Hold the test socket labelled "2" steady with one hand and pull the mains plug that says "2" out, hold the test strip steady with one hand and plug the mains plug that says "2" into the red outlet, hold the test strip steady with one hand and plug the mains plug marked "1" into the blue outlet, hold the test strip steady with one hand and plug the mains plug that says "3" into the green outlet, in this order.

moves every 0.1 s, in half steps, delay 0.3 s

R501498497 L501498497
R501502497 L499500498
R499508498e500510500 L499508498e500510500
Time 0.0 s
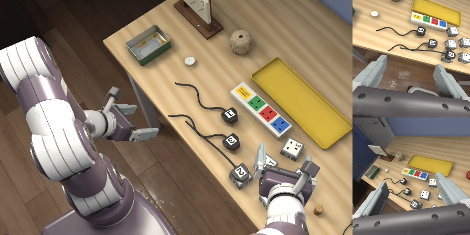C562 R542726340513550586594521474094e507641258 L454759384556573539563493422094e423648356

R499518498e500520500 L501518497e500520500
R499528498e499530498 L501526497e502528499
R501534497e500536500 L502534499e500536500
R501542497e501542502 L499544498e499544503
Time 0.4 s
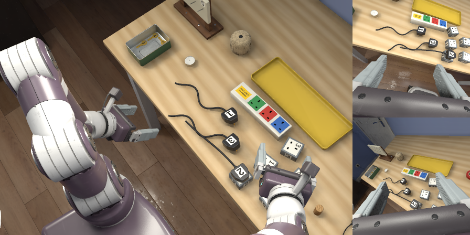C562 R542727340513550586594521474094e507642258 L454761384556573539563493422094e423649356

R501550497e504548505 L499550498e498552505
R499552498e503550503 L499550498e498552505
R499548498e501548502 L501546497e501548502
R501542497e500546500 L501542497e502544499
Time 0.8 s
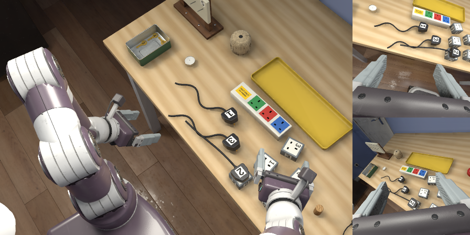C562 R542736340513550586594521474094e507649259 L454769384556573539563493422094e423657357

R501544497e500546500 L501544497e500546500
R501544497e500546500 L501544497e500546500
R499544498e500544500 L499544498e500546500
R501540497e499542498 L499540498e501542497
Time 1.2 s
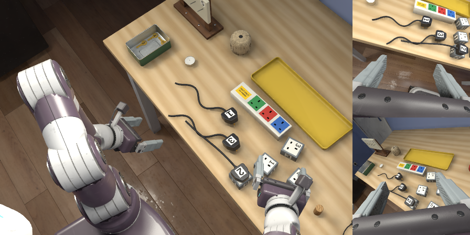C562 R542747340513550586594521474094e508660259 L454780384556573539563493422094e422668357

R501540497e500542500 L501540497e501542497
R501542497e500544500 L501542497e500544500
R499544498e500546500 L500542500e501544502
R500544500e500546500 L500542500e500544500
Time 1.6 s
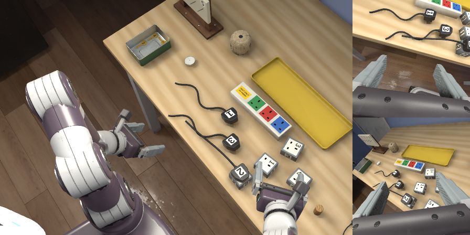C562 R542756340513550586594521474094e507670259 L454790384556573539563493422094e422677357

R500542500e500544500 L501542497e500544500
R501542497e500542500 L501542497e500544500
R501540497e500542500 L499540498e500542500
R501540497e500542500 L499538498e501540497
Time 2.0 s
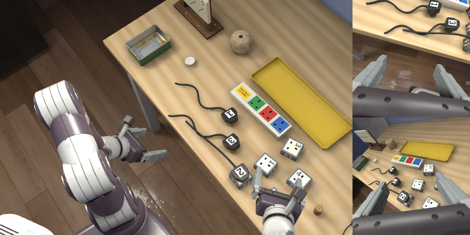C562 R542766340513550586594521474094e508679259 L454799384556573539563493422094e422687357

R499540498e500542500 L501540497e502542499
R499540498e500542500 L501540497e500542500
R499540498e500542500 L500540500e500542500
R501540497e499542498 L500538500e500540500
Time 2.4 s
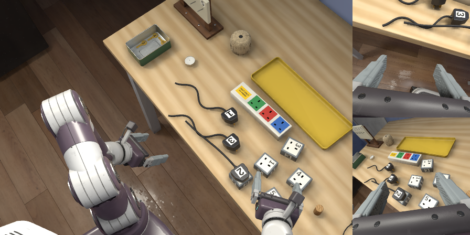C562 R542775340513550586594521474094e508688259 L454808384556573539563493422094e422696357

R501540497e499542498 L501538497e502540499
R501534497e499538498 L501534497e502536495
R499526498e496532495 L499528498e503530492
R499518498e496524495 L499518498e502520495
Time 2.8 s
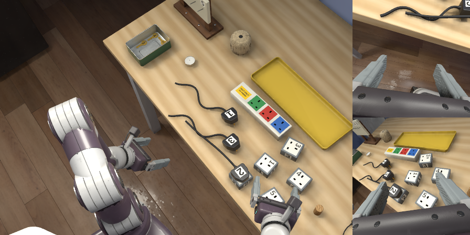C562 R542784340513550586594521474094e507698259 L454817384556573539563493422094e422705357

L499508498
hold
hold
hold
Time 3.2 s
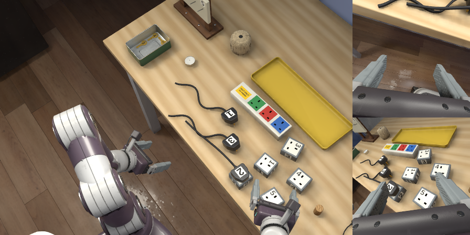C562 R542790340513550586594521474094e507705258 L454823384556573539563493422094e423712356

hold
R489498500497500503500 L504492498504506505500
R474496501495500509488 L507482497509516509472
R449490503489500516500 L515470493516530517500
R424488506482500523500 L522460490521542523500
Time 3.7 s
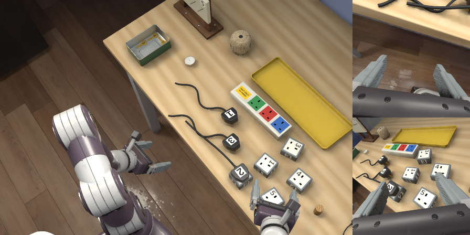C562 R542789340513550586594521474094e507705258 L454823384556573539563493422094e423712356

R404492506472504526500 L527454488527552527500
R403498499463510521500 L531454486528558529500
R447506489460516494500 L534456487527562527500
R491514480458518469500 L536458488527562527500
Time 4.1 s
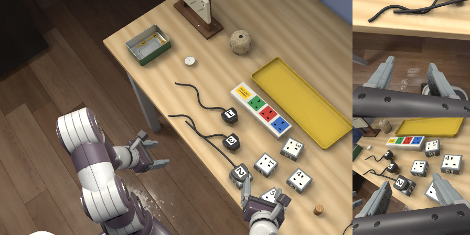C562 R531788341507558581591529471082e502700257 L457817383555576536546509411066e429705350

R508520479463526462500e474522505 L536462486527562525500e516484473
R508524488472534462500e475532528 L537466486526562524500e518478461
R491534519492544466500 L538470487525564522500
R471542548514550472500e462558591 L540470487524566520500
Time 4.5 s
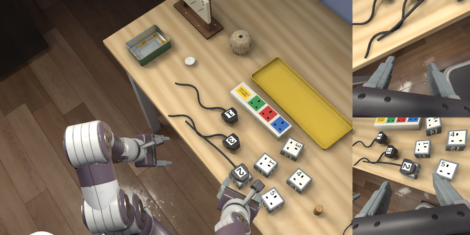C562 R519789340518578560587516454082e494695256 L464807380551581529499534406066e437697337

R465540559529542476500 L542474486523566518500
R468532556533530481500 L543476488523566518500
R478522538527518488500 L544478485523568518500
R486514524518510492500 L543478483523568516500
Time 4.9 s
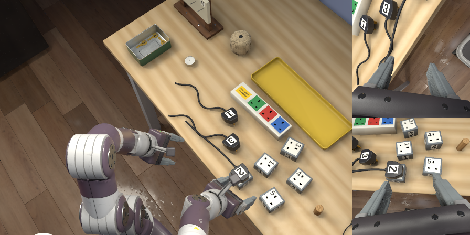C562 R517797343552574542569492428082e487705268 L473801377548585521451546426066e441692330

R494508511509504496500 L543480483521568513500
L544480485520570511500
L544482485520570511500
L544482485520570511500
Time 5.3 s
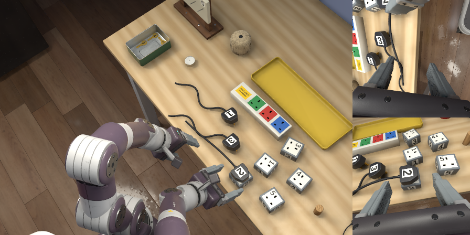C562 R512802352567560544556499417082e481716279 L482796375544589513417546468066e442690326

L544484485519570509500
L541486484517570508500
L541488484516570506500
L541490484515570504500
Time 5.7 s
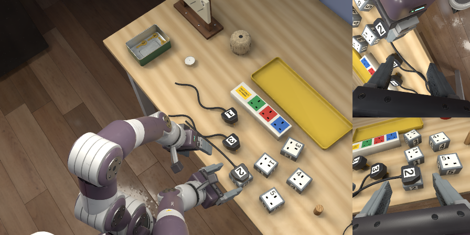C562 R511803352567559545555500417082e480717280 L491792372540591505410538521066e444690327

L539492485516570502500
L537494486513572501500
L536496486513572499500
L534500487513570499500
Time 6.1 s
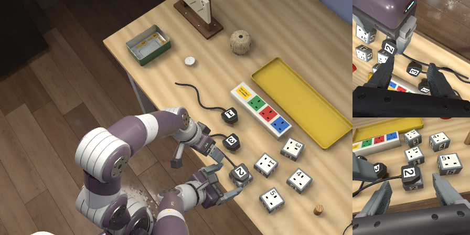C562 R512803352567559545556500417082e480717280 L500790369535594497432528568066e448690329

L534502487512570497500
L531504486511572495500
L529506487510572493500
L526508489508570494500
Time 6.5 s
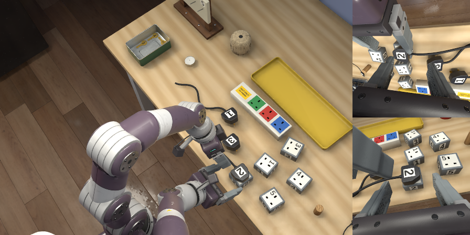C562 R512803352567559545556500417082e480717280 L508789366531595489478518596066e454692333

L524512489508570492500
L522514490507572490500
L517516490506568489500
L516518491505562487500
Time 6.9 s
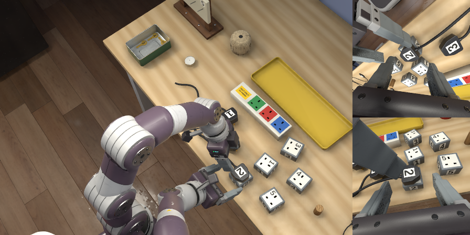C562 R512803352567559545556500417082e480717280 L515791364525595481531511594066e460694338

L510514493504546489500
L505510496502530495500
L501504497501516497500
hold
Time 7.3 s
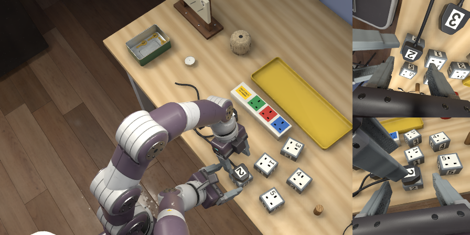C562 R512803352567559545556500417082e480717280 L519795362520594473574503567066e466698342

hold
hold
hold
R498498496 L500498496
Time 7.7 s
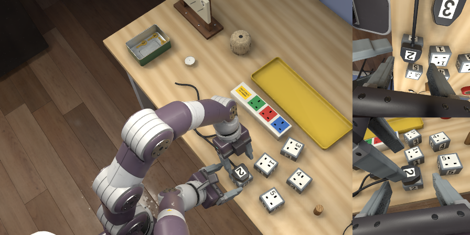C562 R512803352567559545556500417082e480717280 L519797362519594471583500555066e468699343

R500496496 L499496494
hold
hold
hold
R502510499500500500494
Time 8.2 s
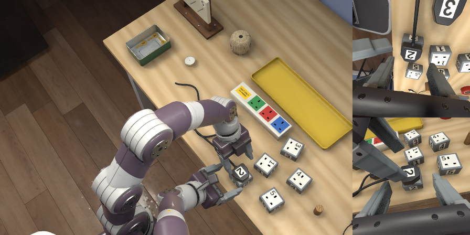C562 R512802352567559545556500417082e480716279 L519796362519594471583500556066e468699343

R503524503
R508544508
R514558511 L499500498500500500496
R519556513 L498512496
R522546514 L499528494
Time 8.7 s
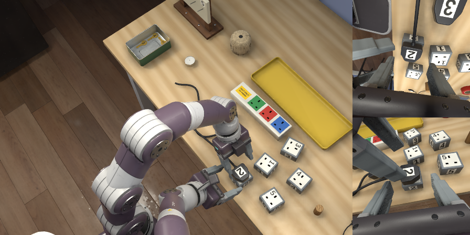C562 R512805352567559545556500417076e480718281 L519796362519594471583500556066e468699343

R522532514 L502544490
R518518512 L505550487502502499500
R511506506 L505544487e525514513
L505532487
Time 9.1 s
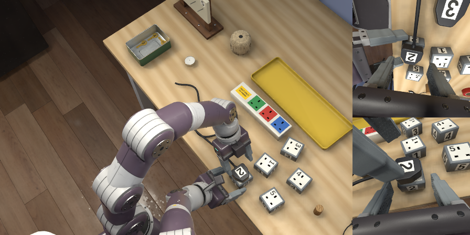C562 R516817356567559544555500417076e482727288 L519800361519594471583501556066e469700344

L503516492
R498500496 L500504496
R498498496502500499500
R499498498502500499460
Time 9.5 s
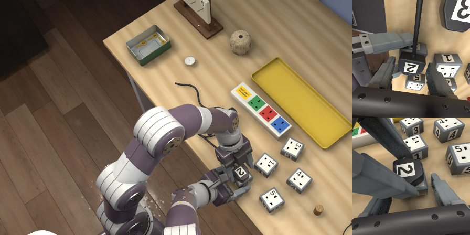C562 R519819358567559545555500417076e483729290 L521809359518594471584500555062e474703346

R499498498500500500460
R499498498500500500460
R498498496500500500490
R498500496500500500490 L499498498500500500460
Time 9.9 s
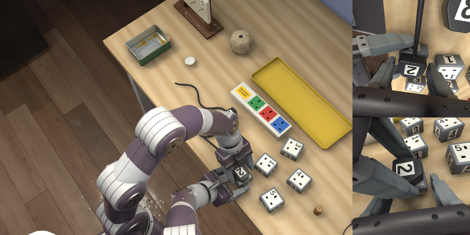C562 R519820357567559545555500417058e483729290 L521810359519594472584500555062e474704347

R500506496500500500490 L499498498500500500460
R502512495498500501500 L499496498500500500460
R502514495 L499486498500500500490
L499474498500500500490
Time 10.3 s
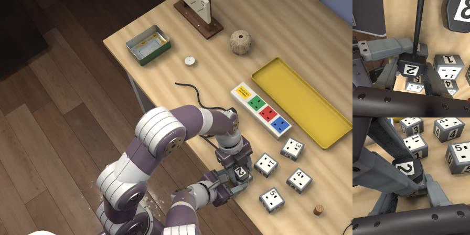C562 R519820357568558545555500417054e483729290 L521810359519594471584500555049e474704347

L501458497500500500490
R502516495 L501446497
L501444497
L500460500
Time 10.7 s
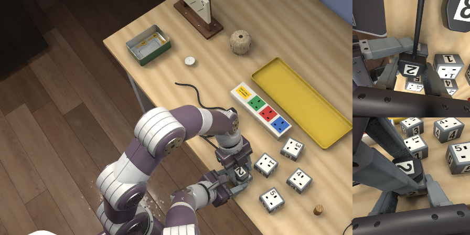C562 R519819358568557545555500417054e483729290 L521809359519594472584500555049e474704346

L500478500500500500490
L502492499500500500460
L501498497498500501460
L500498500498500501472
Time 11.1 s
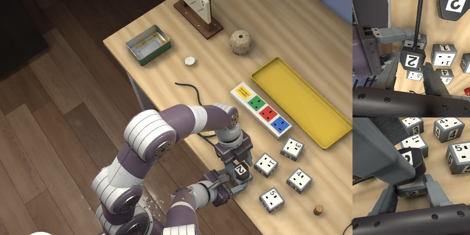C562 R519820358568558545555500417054e483729290 L521799359519594472584499555050e470699343

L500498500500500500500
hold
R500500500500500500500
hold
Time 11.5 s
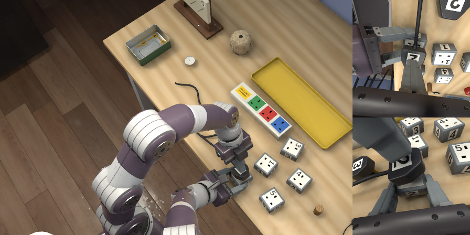C562 R519820358568558545555500417054e483729290 L521799359519594471583500555000e469699343

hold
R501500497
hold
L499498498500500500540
